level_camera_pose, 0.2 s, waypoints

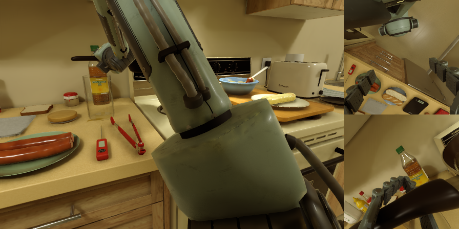R -262 36 712, -55 6 83, 58 74 33, 30. L -244 -107 -1, 0 100 0, -38 0 -93, 116. Camera 253, 0 33 94, 100 0 0
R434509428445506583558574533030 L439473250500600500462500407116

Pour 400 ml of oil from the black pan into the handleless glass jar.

R430506419437510577560569540024 L439473249500600500462500407116
